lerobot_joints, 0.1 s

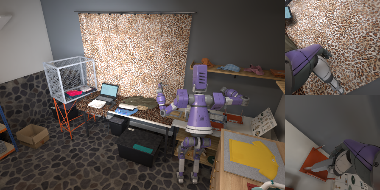R joints 149 93 -121 124 -131 90 -126, 401 -477 291, -19 -30 -94, 87 -50 -1, 21, tips 15 29 124, 24 68 125, 6 63 124, -10 43 56. L joints 44 27 29 116 57 -60 71, 559 342 458, 67 -74 -2, -74 -67 0, 96, tips 15 12 123, 21 -106 124, 4 -106 125, -13 -107 122. Torso joints 434. Base. Camera -1641 557 1340, 90 4 -43, 4 -100 1
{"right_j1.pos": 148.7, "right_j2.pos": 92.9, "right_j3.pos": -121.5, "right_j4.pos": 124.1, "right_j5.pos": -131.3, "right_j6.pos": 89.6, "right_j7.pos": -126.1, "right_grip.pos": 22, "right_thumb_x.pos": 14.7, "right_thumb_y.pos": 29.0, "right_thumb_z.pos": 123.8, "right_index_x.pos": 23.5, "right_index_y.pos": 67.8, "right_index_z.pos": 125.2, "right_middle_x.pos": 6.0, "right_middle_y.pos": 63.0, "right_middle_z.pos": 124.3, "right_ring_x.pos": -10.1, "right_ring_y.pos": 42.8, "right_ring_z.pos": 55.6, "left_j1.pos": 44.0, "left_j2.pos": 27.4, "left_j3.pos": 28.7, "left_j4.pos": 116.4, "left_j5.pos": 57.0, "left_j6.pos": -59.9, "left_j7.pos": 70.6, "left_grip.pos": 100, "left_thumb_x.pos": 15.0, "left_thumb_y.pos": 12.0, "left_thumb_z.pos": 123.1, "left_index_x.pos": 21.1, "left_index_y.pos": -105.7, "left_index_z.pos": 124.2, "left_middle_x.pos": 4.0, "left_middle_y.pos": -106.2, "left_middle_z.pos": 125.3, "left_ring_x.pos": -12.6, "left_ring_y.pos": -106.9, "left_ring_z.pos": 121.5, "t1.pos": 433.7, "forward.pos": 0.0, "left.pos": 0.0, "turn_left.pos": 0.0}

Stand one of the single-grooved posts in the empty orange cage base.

{"right_j1.pos": 140.8, "right_j2.pos": 98.2, "right_j3.pos": -115.9, "right_j4.pos": 120.3, "right_j5.pos": -133.3, "right_j6.pos": 77.5, "right_j7.pos": -138.0, "right_grip.pos": 7, "right_thumb_x.pos": 17.6, "right_thumb_y.pos": 46.0, "right_thumb_z.pos": 118.8, "right_index_x.pos": 21.6, "right_index_y.pos": 55.0, "right_index_z.pos": 121.6, "right_middle_x.pos": 6.0, "right_middle_y.pos": 58.7, "right_middle_z.pos": 122.1, "right_ring_x.pos": -10.1, "right_ring_y.pos": 42.0, "right_ring_z.pos": 56.3, "left_j1.pos": 44.2, "left_j2.pos": 27.5, "left_j3.pos": 28.7, "left_j4.pos": 116.4, "left_j5.pos": 57.0, "left_j6.pos": -59.9, "left_j7.pos": 70.7, "left_grip.pos": 100, "left_thumb_x.pos": 15.0, "left_thumb_y.pos": 11.9, "left_thumb_z.pos": 123.1, "left_index_x.pos": 21.1, "left_index_y.pos": -105.6, "left_index_z.pos": 124.2, "left_middle_x.pos": 4.0, "left_middle_y.pos": -106.2, "left_middle_z.pos": 125.3, "left_ring_x.pos": -12.6, "left_ring_y.pos": -106.9, "left_ring_z.pos": 121.5, "t1.pos": 432.7, "forward.pos": -0.1, "left.pos": 0.1, "turn_left.pos": 0.0}
